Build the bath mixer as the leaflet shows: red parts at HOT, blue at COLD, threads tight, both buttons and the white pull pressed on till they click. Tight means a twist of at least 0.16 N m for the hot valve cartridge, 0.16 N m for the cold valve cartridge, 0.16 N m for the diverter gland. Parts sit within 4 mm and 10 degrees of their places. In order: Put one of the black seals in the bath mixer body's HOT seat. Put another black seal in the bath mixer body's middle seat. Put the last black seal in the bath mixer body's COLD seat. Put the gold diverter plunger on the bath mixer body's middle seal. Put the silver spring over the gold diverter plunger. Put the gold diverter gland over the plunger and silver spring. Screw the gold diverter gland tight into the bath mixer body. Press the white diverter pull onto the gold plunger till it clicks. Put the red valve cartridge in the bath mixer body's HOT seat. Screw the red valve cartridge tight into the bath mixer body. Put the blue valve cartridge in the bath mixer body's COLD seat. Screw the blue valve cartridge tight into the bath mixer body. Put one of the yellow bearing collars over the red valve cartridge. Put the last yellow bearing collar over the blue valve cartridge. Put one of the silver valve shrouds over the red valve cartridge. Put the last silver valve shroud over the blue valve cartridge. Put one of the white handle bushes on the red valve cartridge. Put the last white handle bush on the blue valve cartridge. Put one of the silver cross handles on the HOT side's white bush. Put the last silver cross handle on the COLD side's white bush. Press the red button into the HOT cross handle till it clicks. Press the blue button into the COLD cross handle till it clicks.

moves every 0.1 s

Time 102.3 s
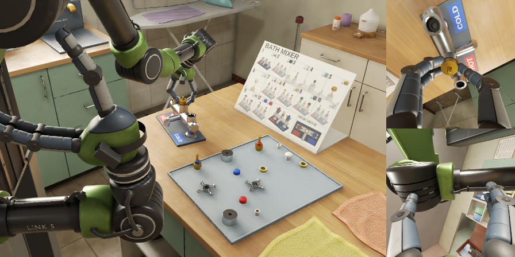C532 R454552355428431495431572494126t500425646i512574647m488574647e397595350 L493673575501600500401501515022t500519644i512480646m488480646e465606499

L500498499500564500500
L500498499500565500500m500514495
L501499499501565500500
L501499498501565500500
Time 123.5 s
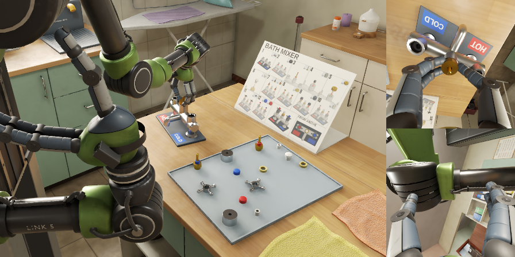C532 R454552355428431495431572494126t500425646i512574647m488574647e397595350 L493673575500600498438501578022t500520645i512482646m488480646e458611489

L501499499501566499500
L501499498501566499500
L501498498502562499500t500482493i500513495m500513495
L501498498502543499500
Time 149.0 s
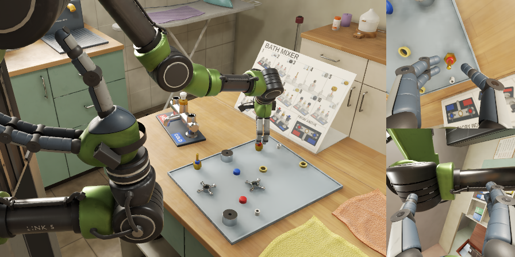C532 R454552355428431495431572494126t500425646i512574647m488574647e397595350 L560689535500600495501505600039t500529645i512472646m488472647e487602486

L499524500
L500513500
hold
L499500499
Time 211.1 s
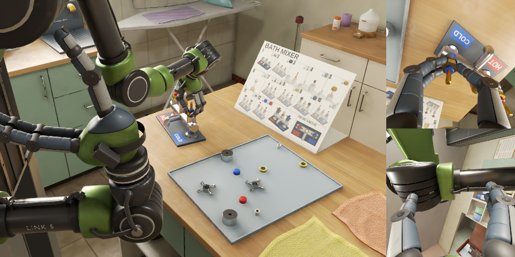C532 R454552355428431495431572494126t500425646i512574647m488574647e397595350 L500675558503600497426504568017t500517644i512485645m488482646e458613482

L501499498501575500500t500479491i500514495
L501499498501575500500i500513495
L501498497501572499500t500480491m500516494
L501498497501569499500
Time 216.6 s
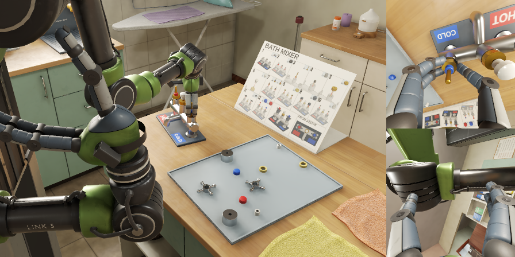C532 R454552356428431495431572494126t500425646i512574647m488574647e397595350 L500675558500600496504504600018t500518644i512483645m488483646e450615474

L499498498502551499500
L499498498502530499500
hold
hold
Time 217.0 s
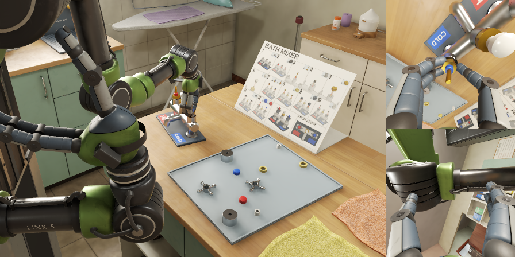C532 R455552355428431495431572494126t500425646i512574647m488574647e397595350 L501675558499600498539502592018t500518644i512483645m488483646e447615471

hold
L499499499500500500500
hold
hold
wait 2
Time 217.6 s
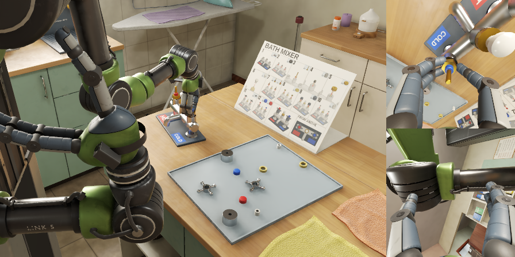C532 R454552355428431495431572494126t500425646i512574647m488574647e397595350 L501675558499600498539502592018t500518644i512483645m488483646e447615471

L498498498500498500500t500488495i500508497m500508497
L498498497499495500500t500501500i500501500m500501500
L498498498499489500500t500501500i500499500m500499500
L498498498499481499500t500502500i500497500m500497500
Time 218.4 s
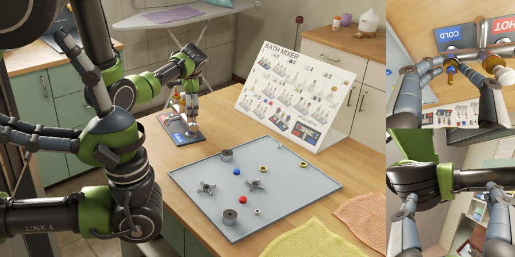C532 R454552355428431495431572494126t500425646i512574647m488574647e397595350 L500675557502600497473504596028t500523645i512478646m488478646e450615474

L500499501500426500500t500502500i500498500m500498500
L500499500500425501500i500497501m500498501
L500499500500424501500m500498501
L500499499499426501500t500501501
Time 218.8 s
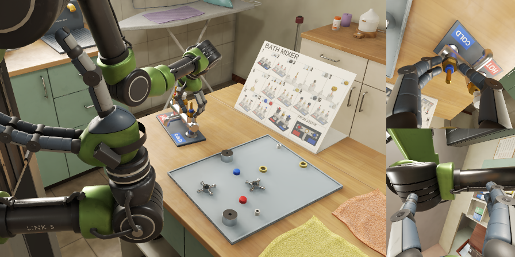C532 R454552355428431495431572494126t500425646i512574647m488574647e397595350 L500675558504600500409503540032t500525645i512476646m488476647e458612483

L499499499499445501500m500499500
L499498499499469501500
hold
L499498499499497500500
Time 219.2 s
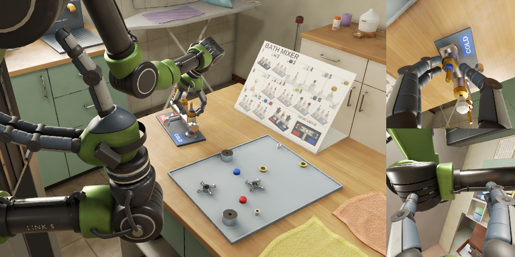C532 R454552355428431495431572494126t500425646i512574647m488574647e397595350 L500675558503600501400503503033t500526646i512476646m488475647e463610489

L499499499
Lt500497500i500502500m500503500
L500500499500501500500t500494500i500510500m500511500
L500500499500502500500m500505500
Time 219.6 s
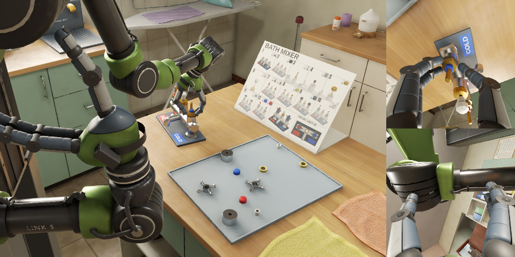C532 R454552355428431495431572494126t500425646i512574647m488574647e397595350 L500675558503600500400503503024t500522646i512480647m488481647e463610490

L500500499500504500500t500494500i500505500m500506500
L499499499500505500500t500498499i500502499m500502499
L499499499500509500500t500492497i500506498m500507498
L499499499500514500500t500488495i500511496m500510496
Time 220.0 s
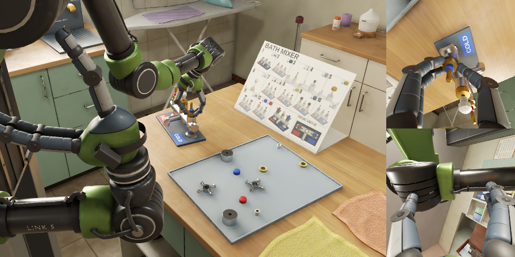C532 R455552355428431495431572494126t500425646i512574647m488574647e397595350 L500675558503600500401503511020t500519645i512481647m488483647e463610489

L499499499500532500500t500488495i500512496
L500499499500551499500t500487495i500513495m500511496
L500499499500567499500m500510497
L500499499501573500500t500485494i500514495m500511496
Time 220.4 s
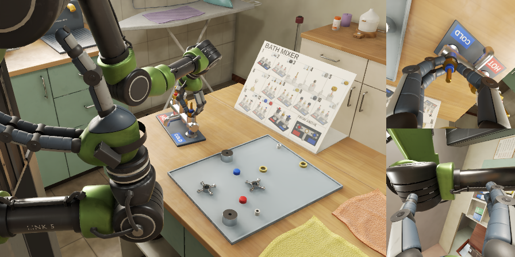C532 R454552355428431495431572494126t500425646i512574647m488574647e397595350 L500675558503600497423504564018t500518645i512482646m488484646e458612483

L500498498501575500500t500483493i500516494m500513495
L500499498501575500500t500482492
L500499498501573499500
L499498498501570499500
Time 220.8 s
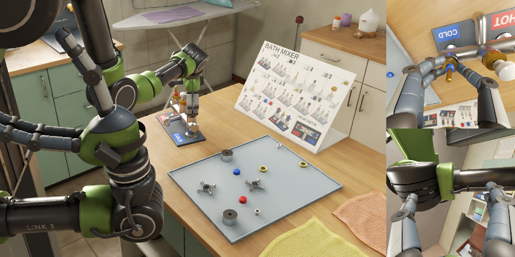C532 R454552355428431495431572494126t500425646i512574647m488574647e397595350 L501675558499600495500505600017t500518645i512482646m488485646e450615474

L499498498502556498500
L499498499502534499500
hold
hold
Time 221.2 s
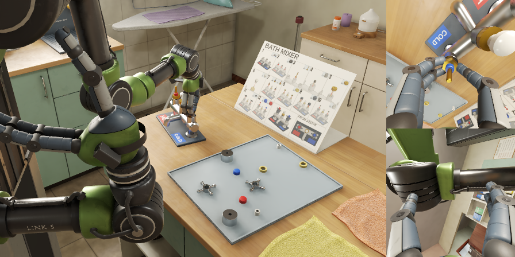C532 R454552355428431495431572494126t500425646i512574647m488574647e397595350 L501675558499600498539503592017t500518645i512482646m488485646e447615471

hold
L499498499500500499500
hold
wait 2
L498498499500498500500t500491497i500508497m500506498
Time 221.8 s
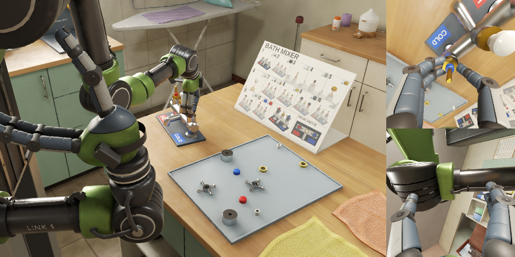C532 R454552355428431495431572494126t500425646i512574647m488574647e397595350 L501675558499600498539503592017t500518645i512482646m488485646e447615471

L498498499500496500500t500499500i500501500m500501500
L498498499500490500500t500501500i500498500m500499500
L498499499500481500500t500502500i500497500m500497500
L497500498500464500500t500503500i500496500m500496500
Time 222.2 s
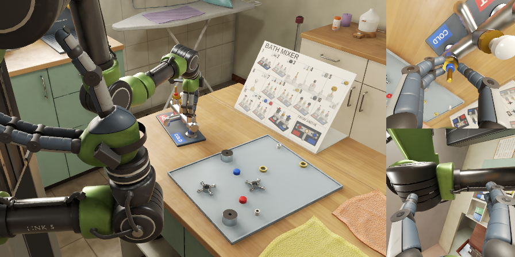C532 R454552355428431495431572494126t500425646i512574647m488574647e397595350 L501675558500600497529503596022t500521645i512481646m488483646e447615471

L498500499500448500500t500505500i500495500m500493500
L499500499500435500500t500505500i500496500m500494500
L500499500500429500500
L500499500500426501500t500501500m500498500
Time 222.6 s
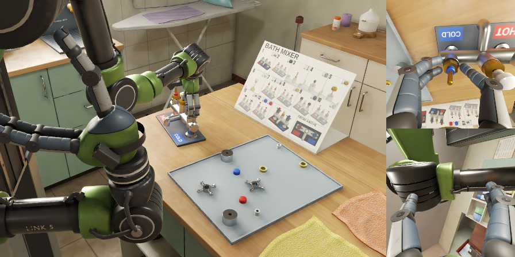C532 R454552355428431495431572494126t500425646i512574647m488574647e397595350 L500675557502600497463504593034t500527645i512476647m488476646e452615475

L500499500500425501500t500499500
L500499500499424501500m500499500
L500498499499426501500
L499498499499445501500
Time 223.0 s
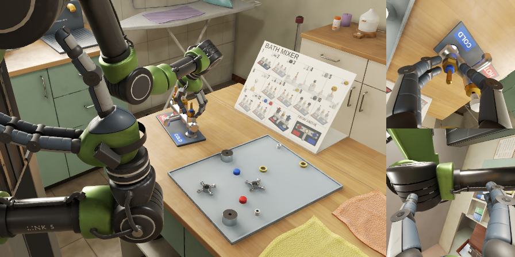C532 R454552355428431495431572494126t500425646i512574647m488574647e397595350 L500675558504600500405504530034t500526645i512475647m488475646e460611486

L499498499499469501500
hold
hold
hold
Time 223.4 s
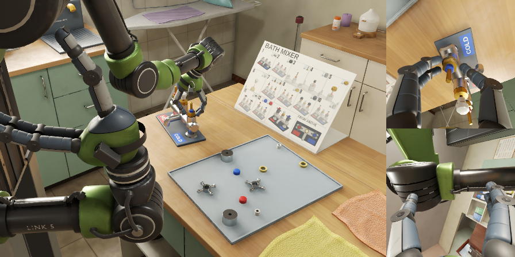C532 R454552355428431495431572494126t500425646i512574647m488574647e397595350 L500675558503600500400503503034t500526645i512475647m488475646e463610490

L499499499500501500500t500498500i500502500m500502500
L499499499500502500500t500490500i500510500m500510500
L500499499500504500500t500494498i500505499m500504499
L500499499500506500500t500498500i500502500m500502500
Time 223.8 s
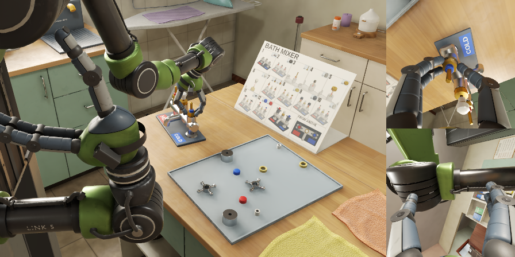C532 R454552355428431495431572494126t500425646i512574647m488574647e397595350 L500675558503600500400503505023t500520645i512480647m488480647e463610489

L499500499500510500500t500499500i500502500m500501500
L499499499500517500500t500489497i500509498m500509498
L499499499500535500500t500480492i500517494m500516495
L500499499500555500500t500476488i500519492m500520492
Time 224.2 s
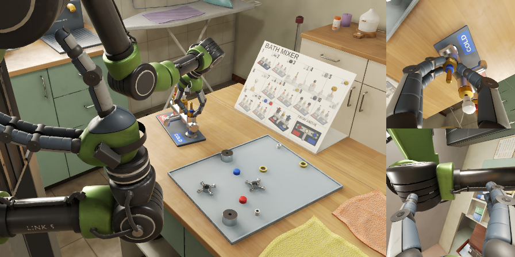C532 R454552355428431495431572494126t500425646i512574647m488574647e397595350 L500675558503600499403503525018t500518645i512483646m488481646e461611487

L500499499500569500500t500478489i500516493
L500499499501574499500t500478490i500515494m500519493
L501498499501575499500t500479491
L501498498501575499500
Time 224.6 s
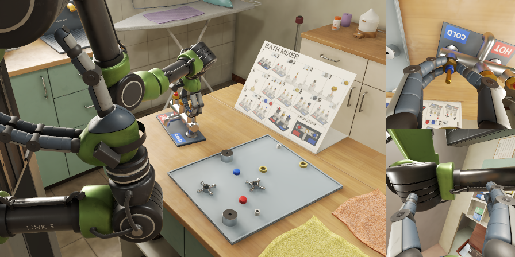C532 R454552355428431495431572494126t500425646i512574647m488574647e397595350 L500675558502600496453504588017t500517644i512485645m488482646e453614477

L501498498501572499500
L501498498501568499500i500513495m500518493
L501498498502551499500t500479491i500512496
L500498498502529499500t500480491m500517494
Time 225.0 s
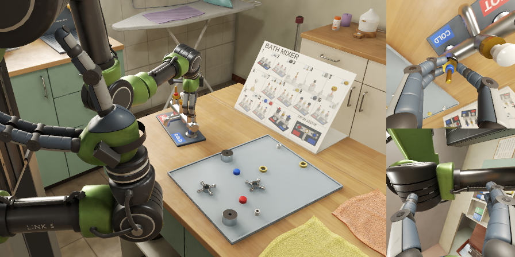C532 R454552355428431495431572494126t500425646i512574647m488574647e397595350 L500675558498600497529504595017t500517644i512485646m488482646e448615472

L500498498501511499500
Li500512495
hold
Lt500483493i500510496m500515494
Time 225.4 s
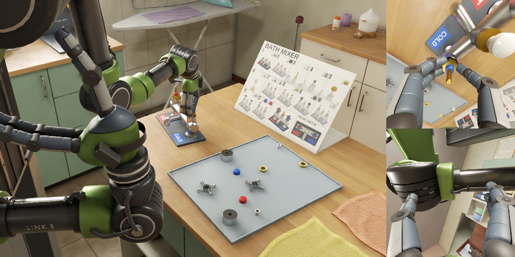C532 R454552355428431495431572494126t500425646i512574647m488574647e397595350 L501675558499600498539503592017t500518644i512485646m488482646e447615471

L500498498500499499500t500492497i500505498m500507498
L500498497500497499500t500501500i500499500m500499500
L500498498500492500500t500502500i500498500m500498500
L500498498500485500500t500502500i500497500m500497500
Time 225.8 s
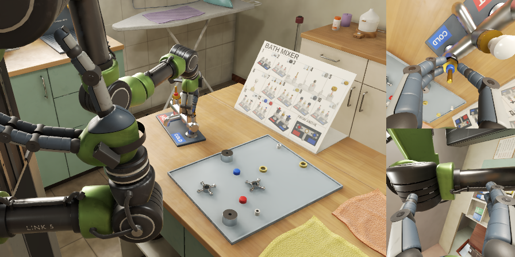C532 R454552355428431495431572494126t500425646i512574647m488574647e397595350 L500675558499600498534502594022t500521645i512483646m488480647e447615471

L500499498499469500500t500503500i500496500m500496500
L499500498499452500500t500505500i500492500m500496500
L500500499500438500500t500505500m500497500
L499499500500430501500t500505500
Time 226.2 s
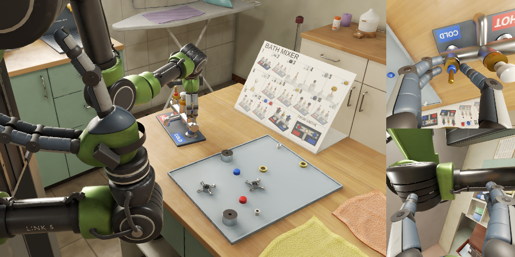C532 R454552355428431495431572494126t500425646i512574647m488574647e397595350 L500675557501600496479504598033t500526645i512476646m488476647e450615473

L500499501501427501500
L500499500500425501500t500500501
L499499500500425501500t500498500
L499499499500425501500t500498500
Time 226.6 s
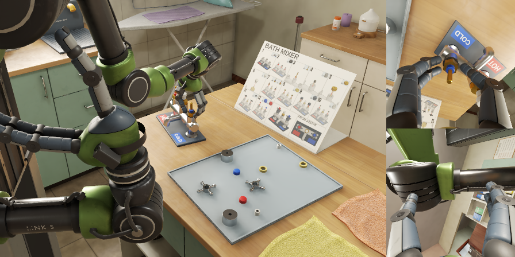C532 R454552355428431495431572494126t500425646i512574647m488574647e397595350 L500675557503600499411504546035t500527645i512475646m488475647e458613482

L499498499499438501500
L499498499499461501500
hold
hold
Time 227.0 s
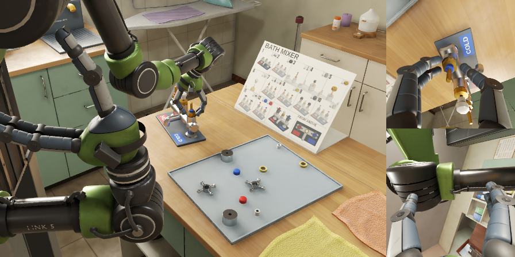C532 R454552355428431495431572494126t500425646i512574647m488574647e397595350 L500675558503600500400503503034t500526645i512475646m488475647e463610489

hold
hold
L500500499500501500500t500492500i500507500m500508500
L500500499500502500500t500498499i500501500m500502499
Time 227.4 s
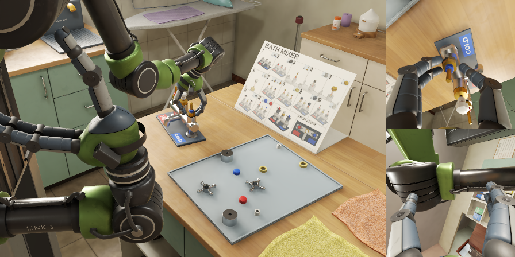C532 R454552355428431495431572494126t500425646i512574647m488574647e397595350 L500675557503600500400503503027t500523645i512478646m488479647e463610490

L500500499500504500500t500490497i500507499m500508498
L499499499500506500500t500496500i500504500m500505500
L499499499500510500500t500498501m500503501
L500499499500517500500t500504501i500503501m500497501
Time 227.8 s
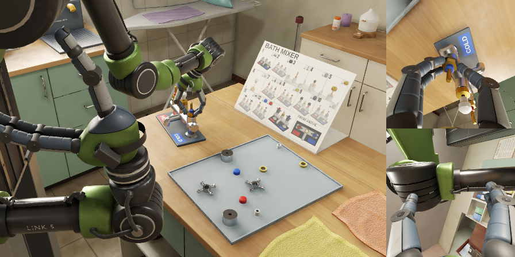C532 R454552355428431495431572494126t500425646i512574647m488574647e397595350 L500675557502600499401503512022t500520645i512482646m488481647e463610489

L500500500500536499500i500504501
L500500500500555499500t500494498i500503499m500505498
L499499500500569500500t500484495i500508496m500513496
L499499499501573500500t500479492i500513494m500517494
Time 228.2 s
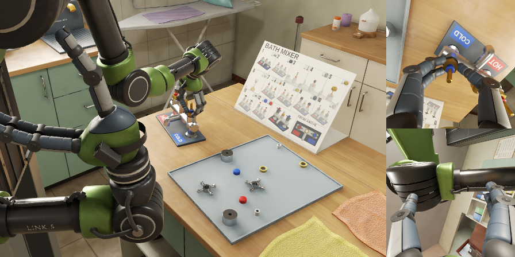C532 R455552355428431495431572494126t500425646i512574647m488574647e397595350 L500675558502600497427504568019t500519645i512483646m488484646e458613483

L500498499501575499500t500478491i500517493m500516494
L500498498501575499500t500477489i500519492m500517493
L500498498501572499500t500477490
L499498498502568499500t500478490i500518492m500515494
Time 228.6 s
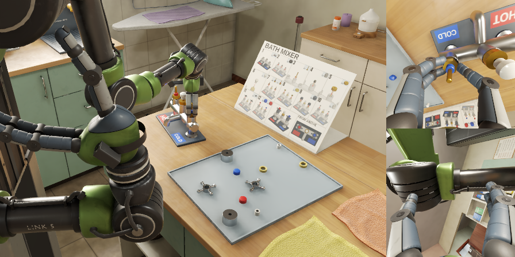C532 R454552355428431495431572494126t500425646i512574647m488574647e397595350 L501675558499600496505504600017t500519644i512484646m488485645e450615474

L499498499502551499500
hold
L499497499501511499500
hold
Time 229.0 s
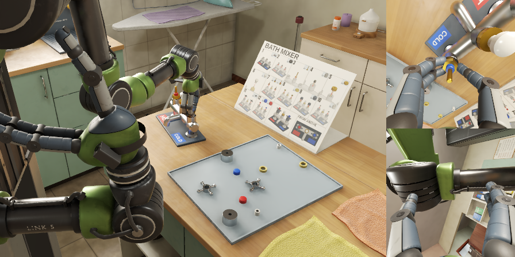C532 R455552355428431495431572494126t500425646i512574647m488574647e397595350 L501675558498600498539503592017t500519644i512484646m488485645e447615471

Lt500479491i500517493
hold
Lt500483493i500514495m500512496
L499498499500499500500t500492497i500506498m500505498
L499498499500497500500t500501500i500499500m500499500
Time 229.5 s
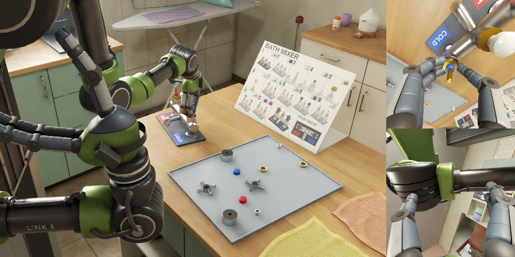C532 R455552355428431495431572494126t500425646i512574647m488574647e397595350 L501675558499600498539503592019t500520645i512483646m488484646e447615471

L499498499500492500500t500502500i500498500m500499500
L499499499500485500500t500502500i500497500m500498500
L499499498499469500500t500503500i500497500m500497500
L499500498499452500500t500504500i500495500m500494500
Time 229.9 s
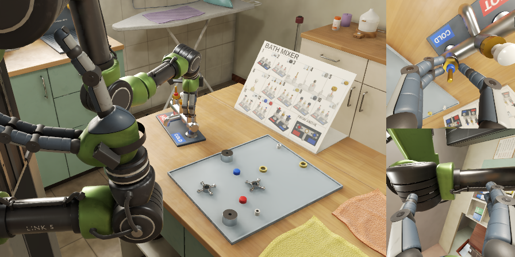C532 R454552355428431495431572494126t500425646i512574647m488574647e397595350 L500675557500600497516503599027t500524645i512480646m488481646e448615471

L499500499500438500500t500505500i500495500m500494500
L499500500501430500500
L500499500501427501500t500500501
L500499500500425501500
